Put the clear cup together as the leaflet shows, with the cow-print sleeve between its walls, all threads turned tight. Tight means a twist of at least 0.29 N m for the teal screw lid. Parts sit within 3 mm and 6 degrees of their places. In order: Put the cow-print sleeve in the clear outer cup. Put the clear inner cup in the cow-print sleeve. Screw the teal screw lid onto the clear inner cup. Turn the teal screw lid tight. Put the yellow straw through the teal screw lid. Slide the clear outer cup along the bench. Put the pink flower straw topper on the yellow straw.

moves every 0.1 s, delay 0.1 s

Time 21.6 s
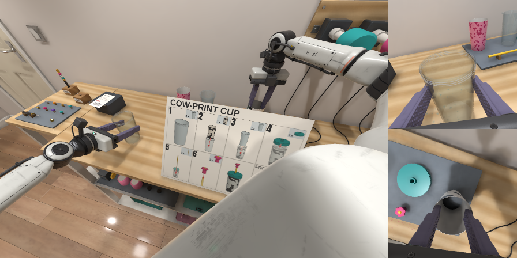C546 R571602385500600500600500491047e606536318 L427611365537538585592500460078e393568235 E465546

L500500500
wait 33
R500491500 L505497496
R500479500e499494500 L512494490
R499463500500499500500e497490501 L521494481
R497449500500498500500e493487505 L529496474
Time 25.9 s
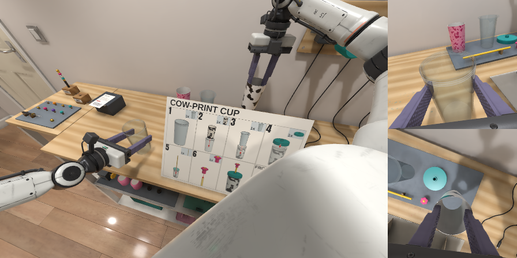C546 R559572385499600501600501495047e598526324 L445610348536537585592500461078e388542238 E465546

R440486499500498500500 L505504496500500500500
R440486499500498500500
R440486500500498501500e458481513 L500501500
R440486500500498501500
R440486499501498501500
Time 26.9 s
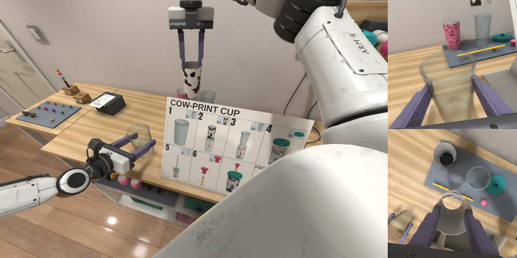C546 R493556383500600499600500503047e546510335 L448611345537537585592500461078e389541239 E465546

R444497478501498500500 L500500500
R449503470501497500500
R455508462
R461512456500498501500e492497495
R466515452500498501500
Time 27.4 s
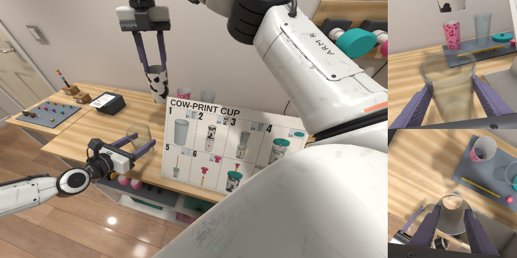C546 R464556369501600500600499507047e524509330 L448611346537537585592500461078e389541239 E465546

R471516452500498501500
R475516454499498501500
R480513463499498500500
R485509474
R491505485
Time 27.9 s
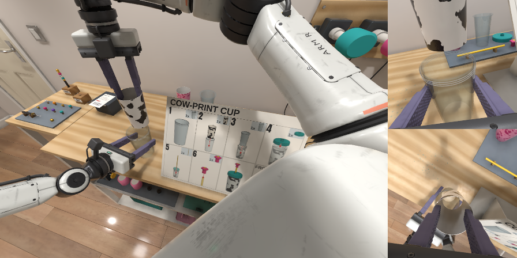C546 R448564344500600501599500511047e521508328 L448611346537537585592500461078e389541239 E465546

R497502494
hold
hold
R500500500
hold
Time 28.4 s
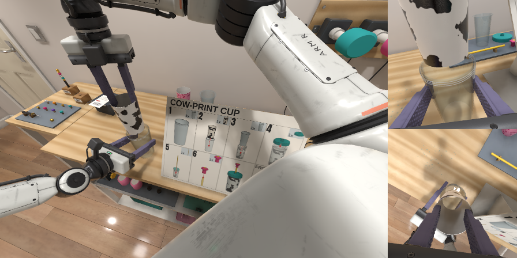C546 R446566340500600500599500511047e519509327 L448611345537537585592500461078e389541239 E465546

R500509501
R501522502
R501538502
R501552502
R500557501e503522509
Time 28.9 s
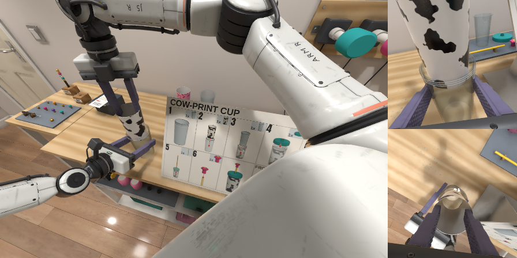C546 R446578341500600500599500511047e520513330 L448611345537538585592500461078e389541239 E465546

R500553500e502521507
R500542500e500516504
R500531500e501514503
R499518500e501510502
R500509500500500501479e499503501
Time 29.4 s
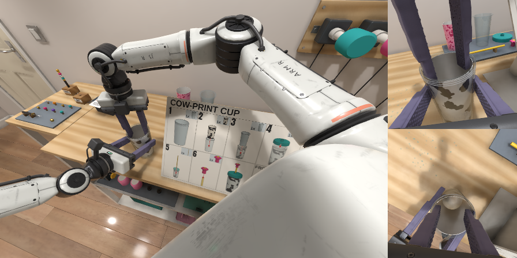C546 R446602341500600500599500511047e520524333 L448611345537537585592500461078e389541239 E465546

R500503500
hold
hold
hold
hold
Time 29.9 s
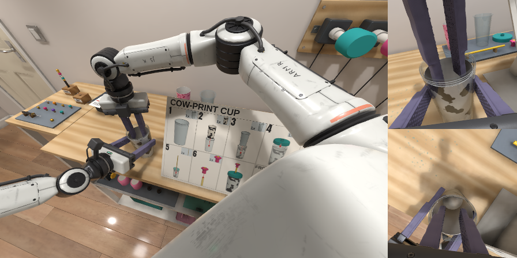C546 R446603341500600500599500511026e520524333 L448611346537537585592500461078e389541239 E465546

hold
R500492500
R500479500
R501462501
R502449502
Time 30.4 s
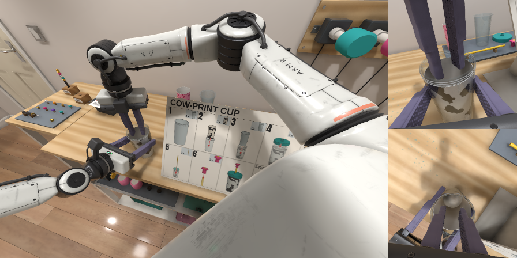C546 R446597341499600500599501511026e521522333 L448611346537537585592500461078e389541239 E465546

R510446508500501499500
R521451519500501499497
R533464529500501500500
R541479536
R545492539500501499500
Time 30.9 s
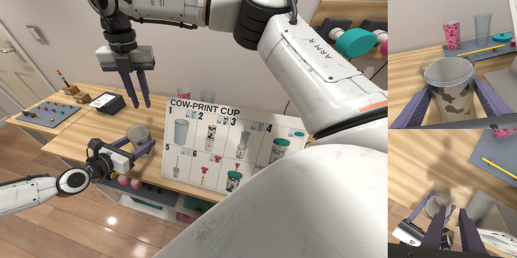C546 R457572351499600501600501510026e529512333 L448611346537537585592500461078e389541239 E465546

R545500540500501499500
R545506540e531504506
R546510541
R545512540500501500500
R545515539
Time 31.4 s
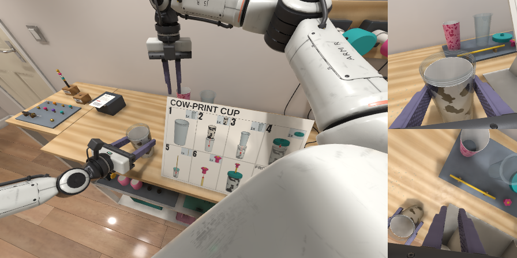C546 R482574373499600500600501509023e547515337 L448611345537537585592500461078e389541239 E465546

R544515540
R544515539501501499500
R542515537
R539514535
R532511529500501500500
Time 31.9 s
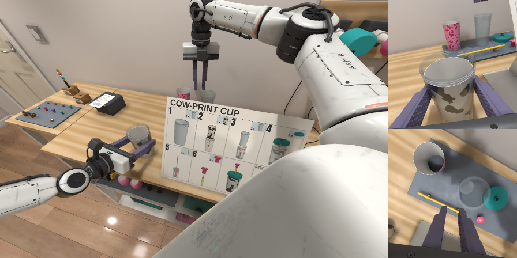C546 R506582394500600500600500507023e557521339 L448611345537537585592500461078e389541239 E465546

R523508521
R513505512
hold
hold
R500499500
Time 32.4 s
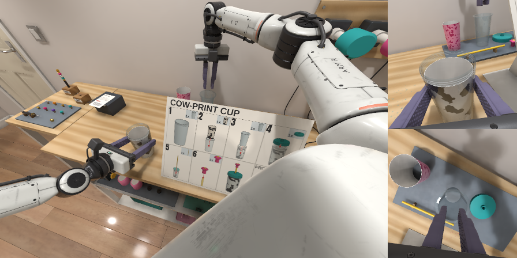C546 R515586402500600499600501507023e556525339 L448611346537537585592500461078e389541239 E465546

hold
R500503500
R500515501
R501527501
R501531500e504509501
R500526500
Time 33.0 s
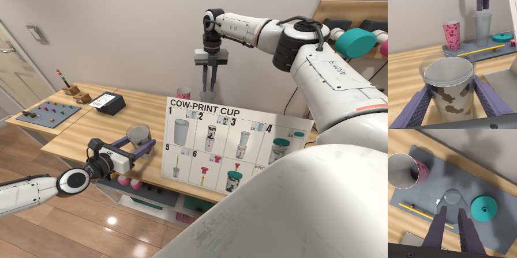C546 R515592402500600500600500507023e557527340 L448611346537537585592500461078e389541239 E465546

R499516500
R500507500501500500523
hold
hold
hold
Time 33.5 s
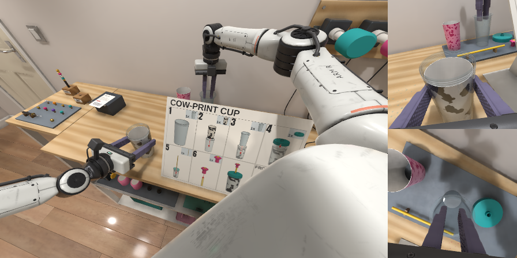C546 R515600402500600501600500506023e558529340 L448611346537537585592500461078e389541239 E465546

hold
hold
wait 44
R499497500
R498488499500499500500
R494478497500498500500
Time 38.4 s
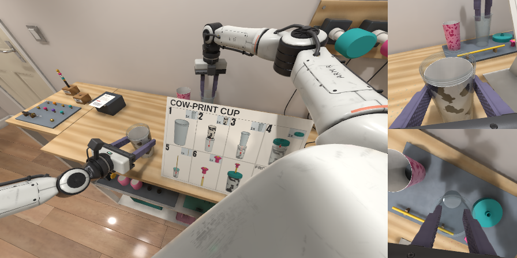C546 R515599402500600500600500507043e558529340 L448611345537537585592500461078e389541239 E465546

R482472492500497500500
R469469487500496500500
R460468483500496500500
R457468481500496500500
R456468480499496500500
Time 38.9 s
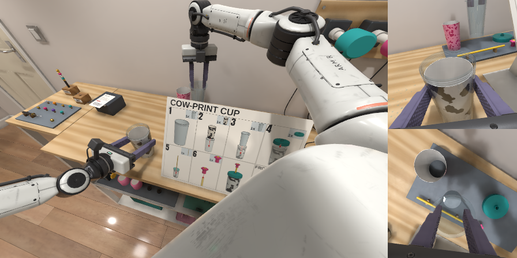C546 R500583396500600501599500513043e552523339 L448611346537537585592500461078e389541239 E465546

R456469479499496500500
R455472476500496500500
R456475472500496500500
R458478467500495500500
R459483463500495500500
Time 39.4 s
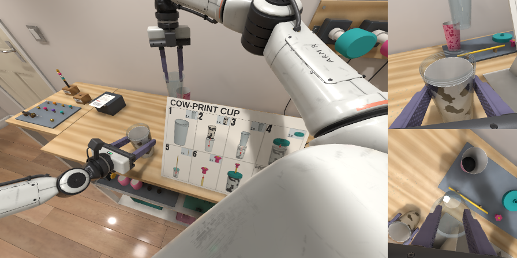C546 R476567382500600500598500521043e534515335 L448611346537537585592500461078e389541239 E465546

R461489459500495500500e485489490
R464493455500495501500e488488492
R467498453500496500500
R470501452500496500500
R472502455499496501500
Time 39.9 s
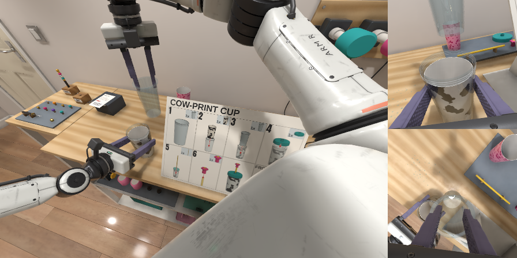C546 R456563358501600501596499530043e525510330 L448611346537537585592500461078e389541239 E465546

R476502460499497501500
R483502470499498500500
R488501480499498500500
R494501490
hold
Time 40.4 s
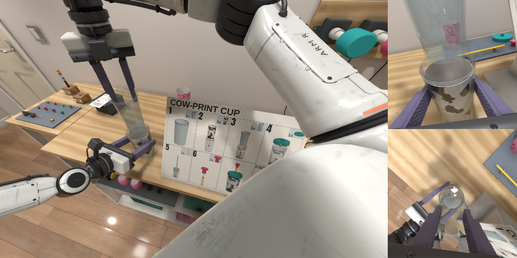C546 R446564341500600500594500534043e519509327 L448611346537537585592500461078e389541239 E465546

hold
hold
R500512501
R500527501
R501543502
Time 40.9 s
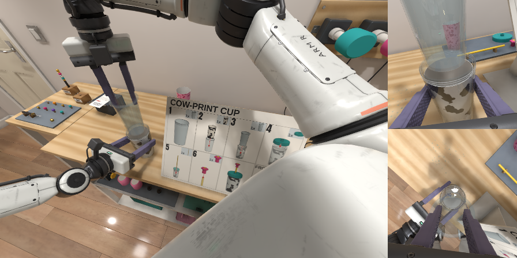C546 R446568341500600500594500534043e519510328 L448611346537537585592500461078e389541239 E465546

R500553501
R500553500e502520508
R500546500
R500535500
R500525500
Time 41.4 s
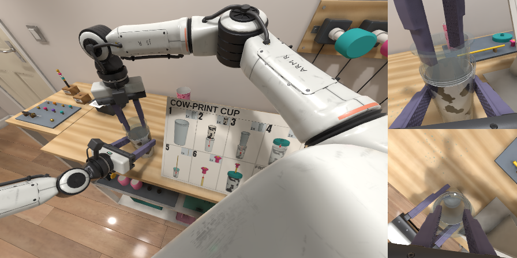C546 R446594341500600500594500534043e521520332 L448611345537537585592500461078e389541239 E465546

R500514500
R500505500500500500490
R500501500500500500490
R500500500500500500490
R500500500500500500490
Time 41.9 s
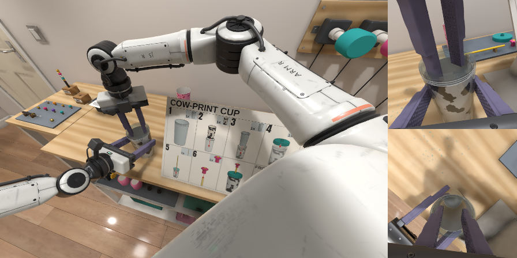C546 R446600341500600500594500534033e520524333 L448611346537537585592500461078e389541239 E465546

hold
hold
hold
hold
R500498500
R500489500
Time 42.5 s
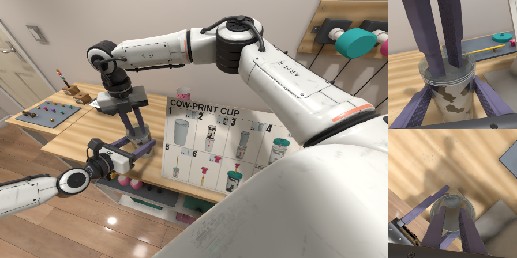C546 R446599341500600500594500534027e520524333 L448611346537537585592500461078e389541239 E465546

R501478501500502500500
R503472504500503500500
R507473510500503500500
R517485522500504500500
R526498535500505500500
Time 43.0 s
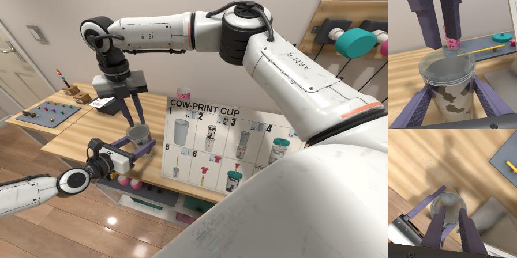C546 R448588345500600500595500530027e522519333 L448611346537537585592500461078e389541239 E465546

R532508542500505500500
R535513543500505500504e525507509
R539514540500505500500e528505508
R543514536500505500517
R547515532501505500500
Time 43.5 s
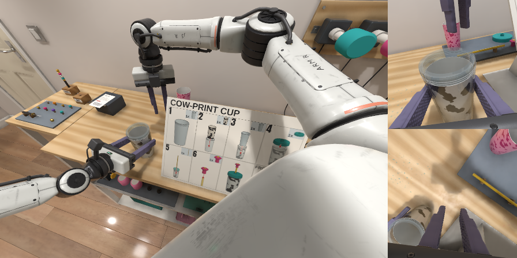C546 R468593367499600500598501521040e536522337 L448612345537537585592500461078e389541239 E465546

R549515528501505499512
R550515525500504499500
R551515522500504500513
R553515520500505500500
R554514518500505500513
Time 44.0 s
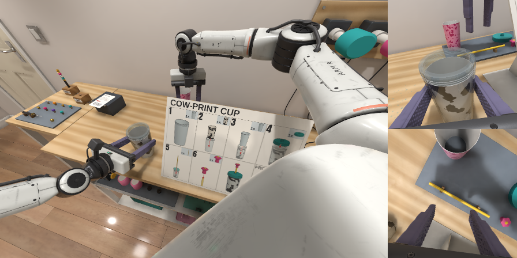C546 R495601381499600500599501512069e556527340 L448612345537538585592500461078e389541239 E465546

R553514518500504499500e533505494
R553515519500504499513e528505494
R553514519500505500500e528508493
R553514518500505500511e525508493
R549514517500504499500e518506494
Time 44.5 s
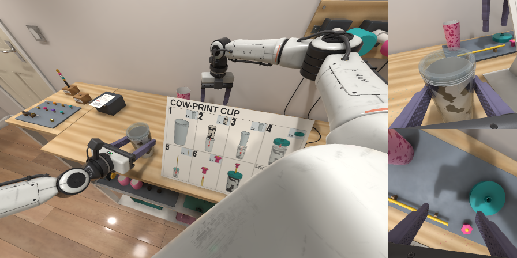C546 R525609391499600500600501503104e574531337 L448611345537538585592500461078e389541239 E465546

R543512515500504499504
R533509512501503500500
R522506508501502500500
R511503504
hold
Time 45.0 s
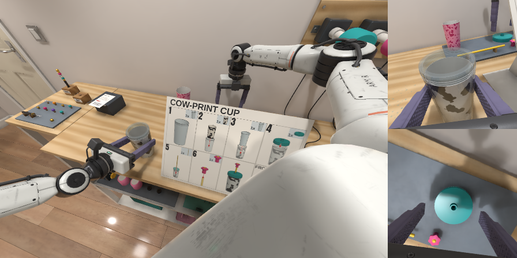C546 R543614398499600500600501498110e582534334 L448611345537537585592500461078e389541239 E465546

hold
hold
R499512500500500500497
R499524500
R500527500
R500524500
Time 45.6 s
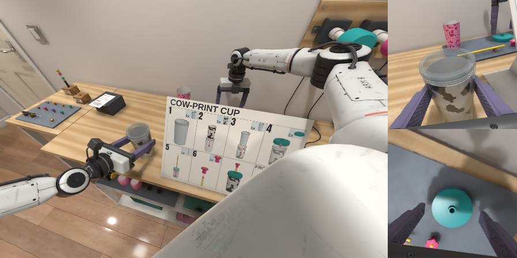C546 R544619398500600500600500498107e581536335 L448611346537538585592500461078e389541239 E465546

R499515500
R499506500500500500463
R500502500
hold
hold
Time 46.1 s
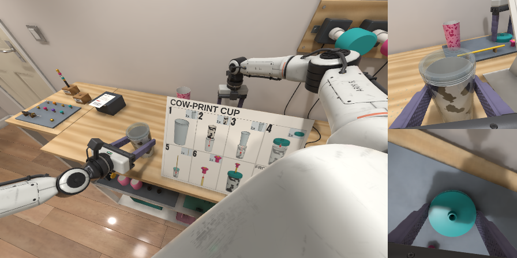C546 R543626398500600500600500498091e580538336 L448611346537537585592500461078e389541239 E465546

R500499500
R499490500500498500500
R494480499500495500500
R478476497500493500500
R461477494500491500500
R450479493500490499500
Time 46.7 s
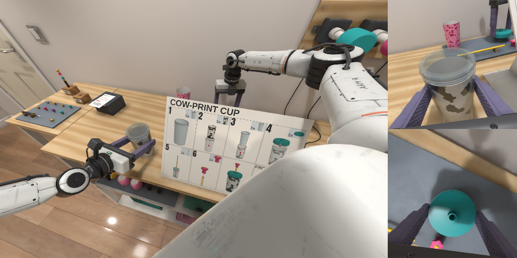C546 R537618397499600500600501506092e579536336 L448611346537537585592500461078e389541239 E465546

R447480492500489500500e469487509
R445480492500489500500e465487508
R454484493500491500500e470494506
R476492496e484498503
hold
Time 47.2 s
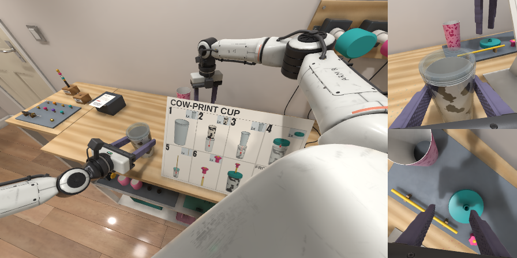C546 R510608393501600500597499524070e563531340 L449611346537537585592500461078e389541239 E465546

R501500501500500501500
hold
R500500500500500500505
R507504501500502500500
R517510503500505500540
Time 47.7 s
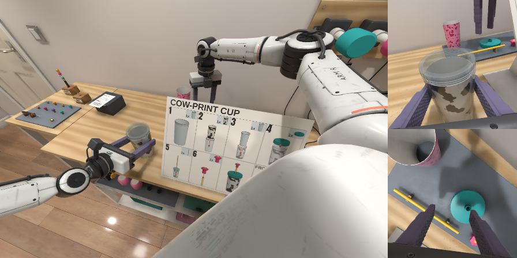C546 R510608393500600500597500524070e563531340 L448611346537537585592500461078e389541239 E465546

R523514504500506500500
R523513503500506500529
R516517502500504500500
R507523501500502500496
R501526501
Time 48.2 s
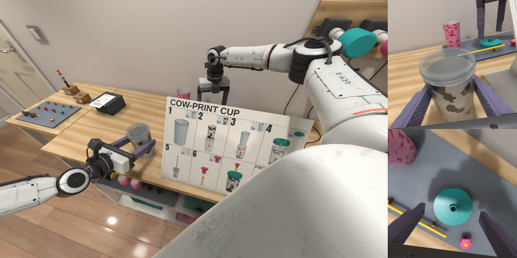C546 R520617395500600500599500515110e569534339 L448611346537537585592500461078e389541239 E465546

R499526500
R500520500
R500510500500500500464
hold
hold
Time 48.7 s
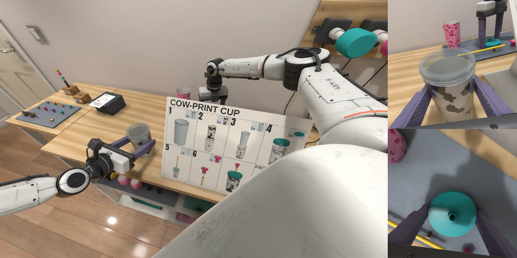C546 R520627395500600500599500515092e567539339 L448611345537537585592500461078e389541239 E465546

R500500500
hold
R500492500500498500500
R500480500500496500500
R498467500500495500500
R496458498500493500500
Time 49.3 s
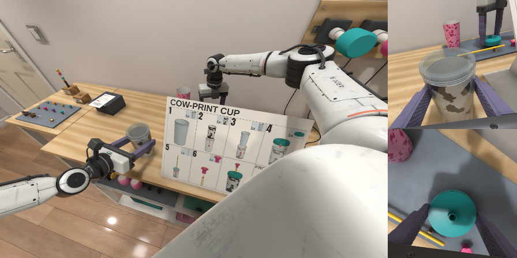C546 R520621395500600500598500519091e568537339 L448611345537537585592500461078e389541239 E465546

R488455494500492500500e499481499
R477457490499491500500e491479499
R465462485499490499500
R457466482500490499500
R452469480500490500500
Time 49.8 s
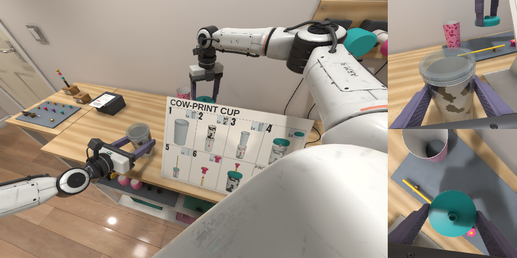C546 R508598389500600500594500535091e565527339 L448611346537537585592500461078e389541239 E465546

R451471479500490500500
R451471479500490500500
R451470479500490500500
R451472478499490501500
R450476475500490501500e461487492
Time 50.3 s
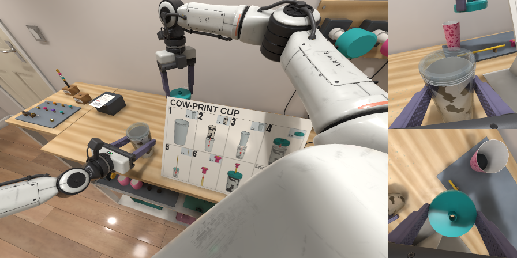C546 R481581378500600500585499552091e547520338 L448611346537537585592500461078e389541239 E465546

R451484470500489500500e463488489
R453493465500488500500
R458505461500488501500
R464517457500488501500
R471524457500489500500
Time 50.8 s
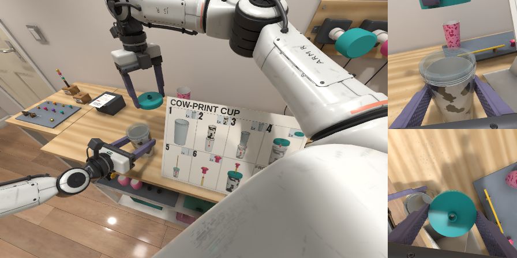C546 R456578359500600500572500570091e527516334 L448611346537537585592500461078e389541239 E465546

R478528461500490500500
R485526468499492501500
R490519477499495501500
R494511487
R498504495500499500500
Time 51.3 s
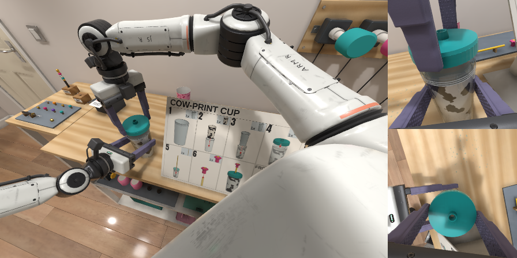C546 R446590341500600500561500579091e521520333 L448611345537537585592500461078e389541239 E465546

hold
hold
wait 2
R500504501
R501509501
R501510501
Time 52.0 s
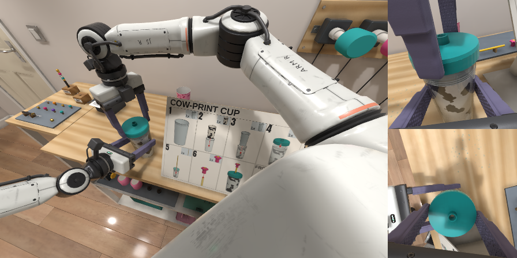C546 R446591341500600500560500580091e521521333 L448611346537537585592500461078e389541239 E465546

R500508501
R500506500
R500504500500504500500
R500502500500523500500
R500501501500543500500e499494498
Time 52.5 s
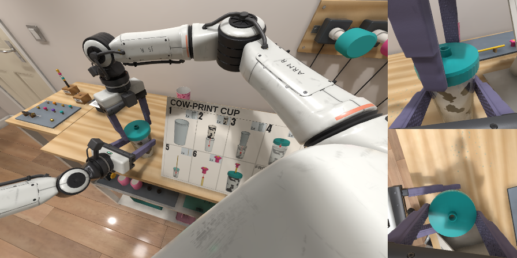C546 R446595341500600500562500578091e521523333 L448611346537537585592500461078e389541239 E465546

R500501500500551500500
R500501500500553500500
R500501500500554500500
R500501501500554500500e498494498
R500501501500553500500
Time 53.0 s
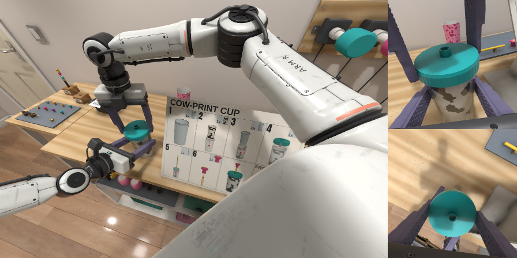C546 R446595341500600500600500497091e521520332 L448611346537537585592500461078e389541239 E465546

R500501500500553500500
R500501500500554500500
R500501500500554500500e498491496
R500501500500553500500
R500501500500553500500
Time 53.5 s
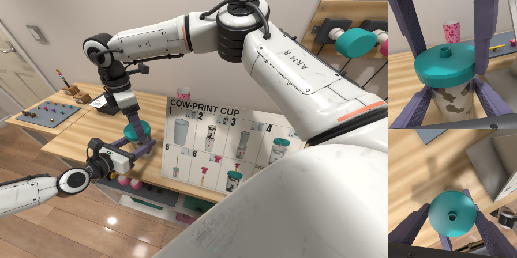C546 R446596341500600500549500413091e520516331 L448611346537537585592500461078e389541239 E465546

R500501501500554500500
R500501501500554500500
R500501500500554500500e497490495
R500502500500553500500
R500502500500553500500
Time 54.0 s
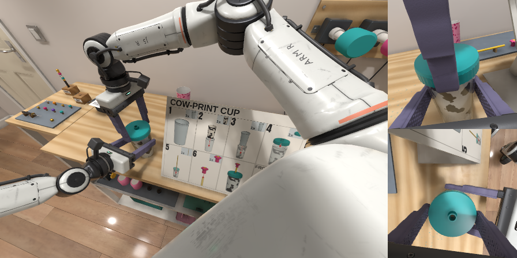C546 R446596341500600500451500413091e519512329 L448611346537538585592500461078e389541239 E465546

R500501501500554500500
R500501501500554500500
R500501501500553500500e498498498
R500501500500553500500
R500501501500554500500e498500500
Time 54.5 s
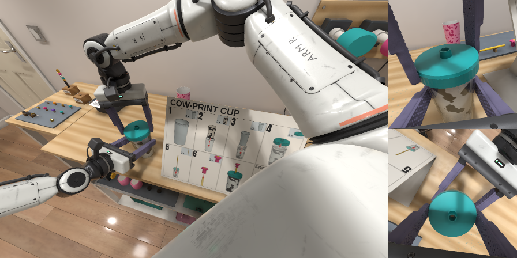C546 R446596341500600500400500496091e518509327 L448611346537538585592500461078e389541239 E465546

R500501501500554500500
R500501501500554500500e500503502
R500501500500553500500
R500501501500549500500
R500501501500531500500
